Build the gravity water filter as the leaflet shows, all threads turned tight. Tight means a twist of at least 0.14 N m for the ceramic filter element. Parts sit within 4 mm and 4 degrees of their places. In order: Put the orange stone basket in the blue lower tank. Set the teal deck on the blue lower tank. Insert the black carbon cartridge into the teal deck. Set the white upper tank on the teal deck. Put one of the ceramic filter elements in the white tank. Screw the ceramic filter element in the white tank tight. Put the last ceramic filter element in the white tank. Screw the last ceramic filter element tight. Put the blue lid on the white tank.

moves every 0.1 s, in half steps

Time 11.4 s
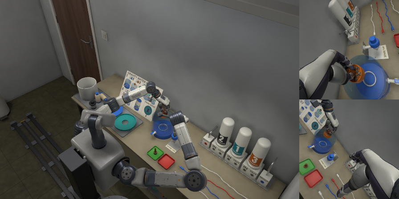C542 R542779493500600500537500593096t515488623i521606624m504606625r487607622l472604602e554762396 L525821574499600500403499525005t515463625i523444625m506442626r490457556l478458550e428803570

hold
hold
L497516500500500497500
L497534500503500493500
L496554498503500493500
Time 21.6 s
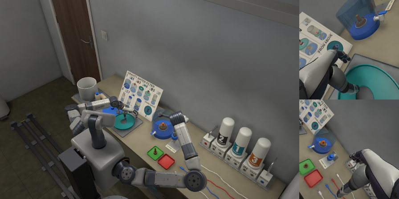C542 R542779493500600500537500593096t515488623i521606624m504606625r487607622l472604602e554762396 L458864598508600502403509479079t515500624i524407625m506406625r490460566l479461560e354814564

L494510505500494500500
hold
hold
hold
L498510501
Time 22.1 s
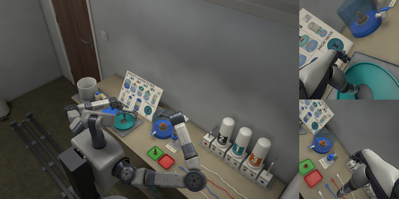C542 R542779493500600500537500593096t515488623i521606624m504606625r487607622l472604602e554762396 L457866599508600502403509477079t515500624i524407625m506406625r490460566l479461560e354814563

L498522501
L498532501
L500532500
L498528501
L498524501
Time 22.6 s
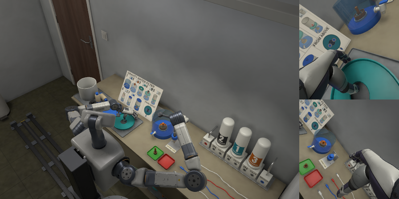C542 R542779493500600500537500593096t515488623i521606624m504606625r487607622l472604602e554762396 L457873599508600502403509477079t515500624i524407625m506406625r490460566l479461560e354816563

hold
L500506500
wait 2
Lt500494500i500507500m500505500
hold
Li500507500m500505500
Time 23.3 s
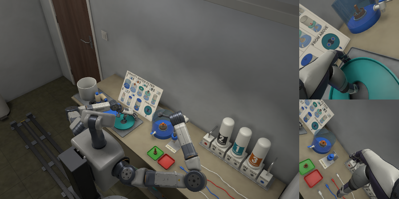C542 R542779493500600500537500593096t515488623i521606624m504606625r487607622l472604602e554762396 L457874599508600502403508477072t515498624i524412625m506409625r490460566l479461560e354817563

Lt500494500i500506500m500505500
Lt500494500i500501500m500505500
Lt500494500m500505500
Lt500499500m500505500
Lt500492500i500505500m500503499
Lt501478499i499512500m500509499r500500498l500500498
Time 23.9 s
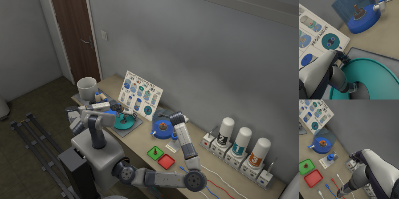C542 R542779493500600500537500593096t515488623i521606624m504606625r487607622l472604602e554762396 L457874599508600502403508477064t515494624i524415625m506415625r490460566l479461560e354817563

Lt502465495i499518499m500515497r500500497l501500497
L500494500t503461493i498518498m500517497
L500482500t503461492i498519498m499518496r500500497l501499497
L501464502r500500497
L501450502i499520497l500500498
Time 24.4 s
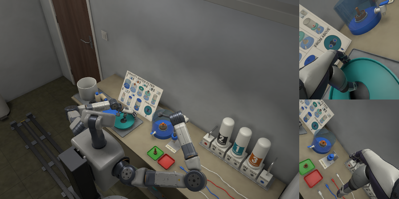C542 R542779493500600500537500593096t515488623i521606624m504606625r487607622l472604602e554762396 L457869600508600502403509477060t515491625i523416625m506416625r491460561l479460555e354816563

L500446500r500500497l500500498
L500456497
L502470499r499499497l500499498
L500486500
hold
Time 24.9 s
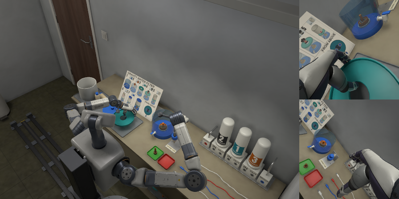C542 R542779493500600500537500593096t515488623i521606624m504606625r487607622l472604602e554762396 L457862599509600502403509477060t515492625i524416625m506416625r490459558l479460553e353812564

Lm500518496r500499498l500499498
hold
L500496500
L500482500r500498499l500499499
L502460499
L508430497
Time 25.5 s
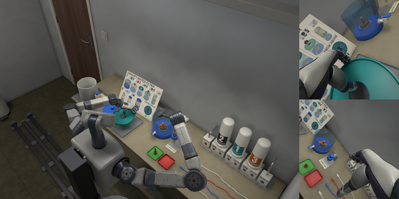C542 R542779493500600500537500593096t515488623i521606624m504606625r487607622l472604602e554762396 L457856599509600502403509477060t515492625i524416625m506416625r490457555l478458551e353811564

L520410493500502500500
L538404487500506500500
L555406480498510501500
L571418476500512503500
L583430472501514502500
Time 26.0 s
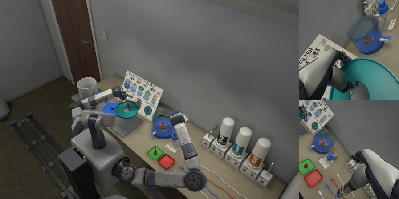C542 R542779493500600500537500593096t515488623i521606624m504606625r487607622l472604602e554762396 L469834595508600502402508483060t515492625i524417625m506416625r490457555l478458551e364811569

L594446467500516500500e600508529
L599456466500518500500
L602466463500518500500
L604474462500518500500
L606482463500518500500
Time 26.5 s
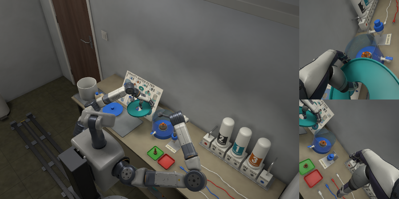C542 R542779493500600500537500593096t515488623i521606624m504606625r487607622l472604602e554762396 L495825586509600500400509499060t515492625i524417625m506416625r490457555l478458551e390812575

L606486463500518500500
L606492463500518500500
L608496462500518500500
L608500462502518499500
L606502463502518499500
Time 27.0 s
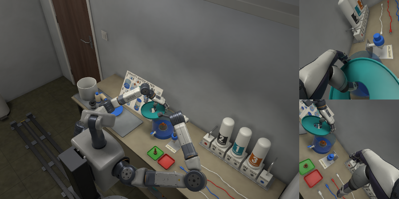C542 R542779493500600500537500593096t515488623i521606624m504606625r487607622l472604602e554762396 L522824576508600499401508515060t515492625i524417625m506416625r490457555l478458551e418810572

L602510463500518500500
L593516468500516500500
L567526476500512500500
L538530487502506499500
L512520496
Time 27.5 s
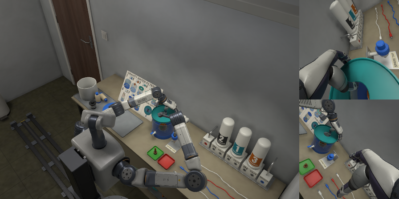C542 R542779493500600500537500593096t515488623i521606624m504606625r487607622l472604602e554762396 L540829570508600498404508525060t515492625i524417625m506416625r490457555l478458551e437808564

L502508499
hold
hold
hold
L500508500500500503500
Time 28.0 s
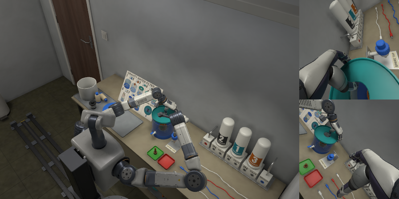C542 R542779493500600500537500593096t515488623i521606624m504606625r487607622l472604602e554762396 L540830570508600498404509525060t515492625i524417625m506416625r490457555l478458551e437808564

L498520501
L498528501498500504500
L500528503
L500522500500500503500
L500516500
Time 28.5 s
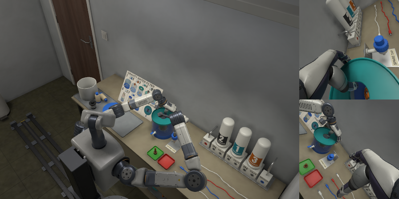C542 R542779493500600500537500593096t515488623i521606624m504606625r487607622l472604602e554762396 L539836570506600497403507525060t515492625i524417625m506416625r490457555l478458551e437811563

L500508500
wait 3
L500500500t501480498i499510499m500509499
Lt499500500i500501500m500501500
Lt500502500i500498500m500498500
Lt500504500i500496500m500496500
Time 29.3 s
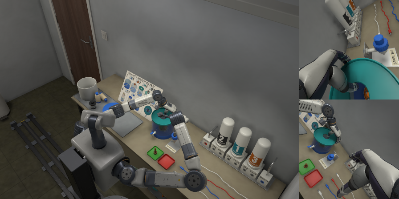C542 R542779493500600500537500593096t515488623i521606624m504606625r487607622l472604602e554762396 L539837570506600497403506525065t515495624i524415625m507414625r490457555l478458551e437811563

Lt500509499i500489500m500489500r500501502l500501501
Lr500502506l501503503
Lt500504500i500495500m500495500r500501504l500502504
Lr500503504l501502506
L499490498t500498501r500501505
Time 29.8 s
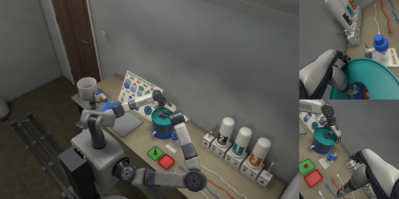C542 R542779493500600500537500593096t515488623i521606624m504606625r487607622l472604602e554762396 L539837570506600497403506525081t515502624i524406625m507406625r490460561l478461556e437811563

L499474498t500498500l501500504e500482507
L485452506t500488500i499512500m500512500r500500504l500500503
L463434517500498500500l500500502
L432438529500494500500t500489500i500512500m500512500
L400458543500492500500t500489500i500511500m500511500
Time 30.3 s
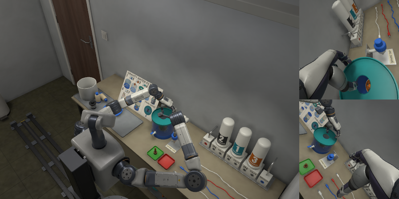C542 R542779493500600500537500593096t515488623i521606624m504606625r487607622l472604602e554762396 L530824574506600498403506523055t515489624i524419625m507418625r490460566l478461559e432807567

L379486551500490503500t500491500i500505500m500505500
L372496555500490503500t500497500i500505500m500505500
L373502552500490503500t500497500i500502500m500503500
L374506551500490503500i500503500e381506519
L376508550500490503500t501486498i499508499m499508498r500499498l500500498
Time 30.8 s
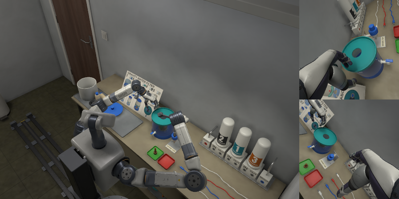C542 R542779493500600500537500593096t515488623i521606624m504606625r487607622l472604602e554762396 L498824588505600499401505514040t515482625i524426625m507426625r490460566l479461559e404810575

L375510553500488503500t500495499i500503499m500503499r500499500l501500500
L374514554500488503500t500501500i500498500m500499500r500500501
L375516553500490503500l500500501
L375520553501490502500
L375522553500490500500i500499500
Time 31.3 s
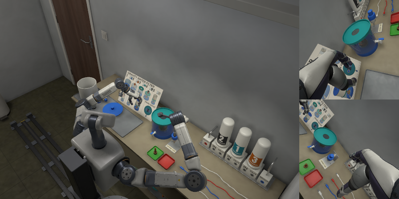C542 R542779493500600500537500593096t515488623i521606624m504606625r487607622l472604602e554762396 L466828601504600500400504504039t515480624i523426625m506426625r490460566l478461559e374809573

L377524552498490501500
L377524552500490503500
L377526552500490503500e411456468
L377524552500490503500
L374524551501490502500
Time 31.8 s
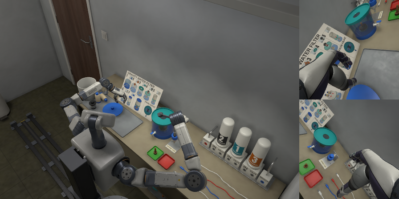C542 R542779493500600500537500593096t515488623i521606624m504606625r487607622l472604602e554762396 L435834614502600499400502495039t515480624i523425625m506426625r490460566l478461560e350801566

L376526550501490502500
L375526553500488503500
L378524553500488503500
L377524552501490502500
L376524550501490502500
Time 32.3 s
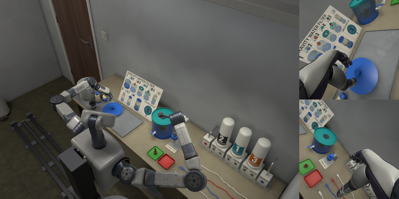C542 R542779493500600500537500593096t515488623i521606624m504606625r487607622l472604602e554762396 L403840627501600500401501486039t515480624i523425625m506426625r490460566l478461560e338787558

L377526552501490502500
L377528552500490503500
L385532549500490503500
L394538544500490503500
L422542532
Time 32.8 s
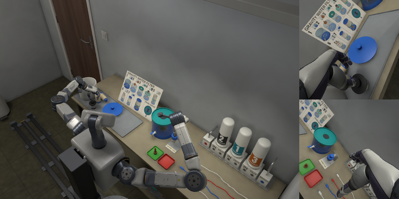C542 R542779493500600500537500593096t515488623i521606624m504606625r487607622l472604602e554762396 L374848640500600500403500477039t515480624i523425625m506426625r490460566l478461560e338787558

L452540520500496500500
L480530510
L494514502
L500504500
hold
hold
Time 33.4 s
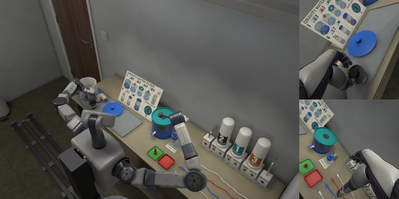C542 R542779493500600500537500593096t515488623i521606624m504606625r487607622l472604602e554762396 L370853642501600500403501476039t515480624i523425625m506426625r490460566l478461560e340793560

L500512500
L500524500
L500532500
L498528501
L500520500
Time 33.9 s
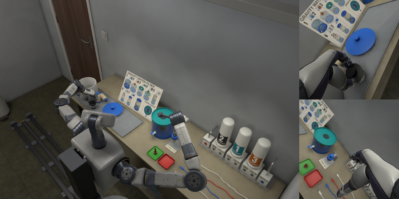C542 R542779493500600500537500593096t515488623i521606624m504606625r487607622l472604602e554762396 L370858642500600500403500476039t515480624i523425625m506426625r490460566l478461560e341796560

hold
hold
hold
hold
Lt500495500i500504500m500505500
hold
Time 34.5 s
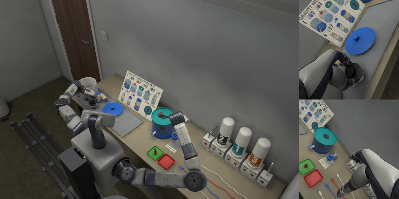C542 R542779493500600500537500593096t515488623i521606624m504606625r487607622l472604602e554762396 L370859642500600500403500476039t515480624i523426625m506427625r490460566l478461560e341796560

Lt500495500i500504500
Lt500496500i500504500m500505500
Lt500496500i500504500m500505500
Lt500496500i500504500
Lt500496500i500504500m500499500
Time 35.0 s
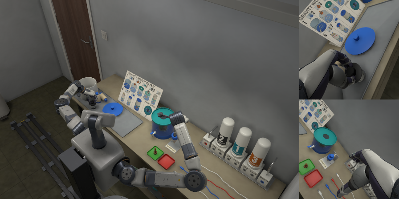C542 R542779493500600500537500593096t515488623i521606624m504606625r487607622l472604602e554762396 L370859642500600500403500476025t515474625i524433625m506433626r490460566l478461560e341796560

Lt500501500i500504500m500499500
Lt500499500i500499500m500501500
Lt501491498i500503499m500505499r500500499l501500499
Lt501482495i499506498m499509497r500500497l501500497
Li499507498
L500490500i499508498r500500497
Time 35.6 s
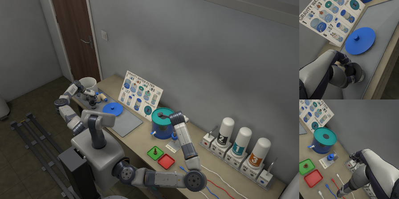C542 R542779493500600500537500593096t515488623i521606624m504606625r487607622l472604602e554762396 L370859642500600500403500476023t515472624i524434625m506434625r490460564l479461557e341796560

L504474499m500509497r500500497l501500497
L520456493501504502500
L546444479500508500500t501484496i499508498r500500497
L577440467500514500500t501482495i499509498r500500497l500500498
L600444455500518500500t502480494m500510496l500500498
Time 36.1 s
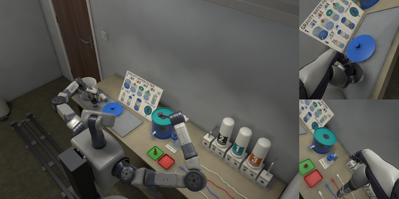C542 R542779493500600500537500593096t515488623i521606624m504606625r487607622l472604602e554762396 L378849638500600500402500481022t515472624i524435625m506434625r491460560l480461554e338789559

L614450450500520500500t502479493i498510497m500511496r499499497l500499498
L619454449499520498500
L619454449499520498500l500499499
L619454449499520498500r500499499l500499499e524534520
L615454451500520500500e534540523
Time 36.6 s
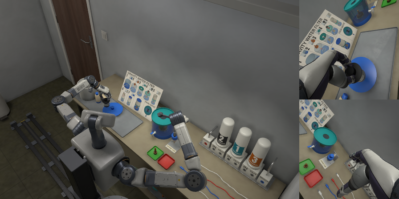C542 R542779493500600500537500593096t515488623i521606624m504606625r487607622l472604602e554762396 L407837625500600500400500499022t515472624i523435625m506434625r490459557l479460552e340790560

L617452450500522500500e549548531
L617454447500522500500r500498499l500499499
L617454450499520498500
L617456450499520498500
L617454450499520498500
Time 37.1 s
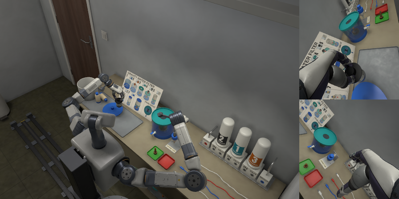C542 R542779493500600500537500593096t515488623i521606624m504606625r487607622l472604602e554762396 L437825612500600500401500517022t515472624i523435625m506434625r490457556l478458551e356802569

L616456448500520500500
L617456447500522500500
L619460446500522500500
L620464448500520500500
L620470448499520498500
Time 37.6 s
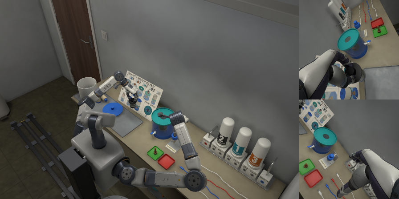C542 R542779493500600500537500593096t515488623i521606624m504606625r487607622l472604602e554762396 L467815599500600500406500535022t515472624i523435625m506434625r490457556l478458551e383805576

L622476447499522498500
L622482447500522500500e614482501
L626488446502522499500e616480493
L625492447502522499500e614478484
L623498445500522500500e617478475
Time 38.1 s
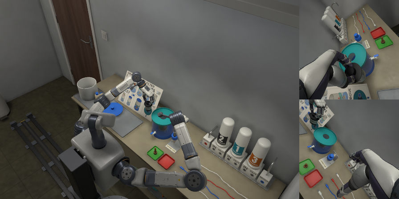C542 R542778493500600500537500593096t515488623i521606624m504606625r487607622l472604602e554762396 L498811586500600500415500552022t515472624i523435625m506434625r490457556l478458551e413801576

L616498448500520500500e610476468
L608500452500518497500e600474465
L586498462500514497500
L563500472502512499500
L535498484
